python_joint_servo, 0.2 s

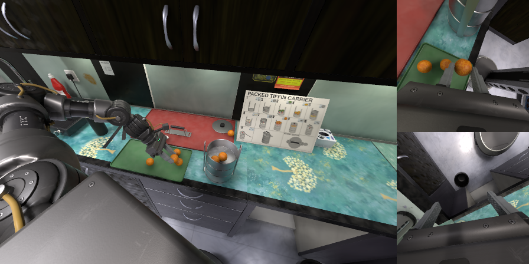R joints -4 132 -6 119 -58 31 128, 354 -523 327, 0 0 -100, 0 100 0, 110. L joints 100 83 -125 123 -37 10 -111, 386 361 115, 20 -57 -79, -86 -50 14, 39. Torso joints 797. Base. Head 33 44. Camera 119 44 657, 61 39 -69, 54 -84 0
right.servo_j([-0.077, 2.311, -0.099, 2.083, -1.005, 0.539, 2.234])
right.gripper.move(0.110)
left.servo_j([1.744, 1.453, -2.181, 2.138, -0.651, 0.167, -1.945])
left.gripper.move(0.039)
torso.move(0.797)
base.move(0.000, 0.000, 0.000)
head.move(0.570, 0.768)

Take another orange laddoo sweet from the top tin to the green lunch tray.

right.servo_j([-0.080, 2.309, -0.100, 2.081, -1.005, 0.537, 2.233])
left.servo_j([1.544, 1.474, -2.174, 2.029, -0.496, 0.280, -2.186])
left.gripper.move(0.033)
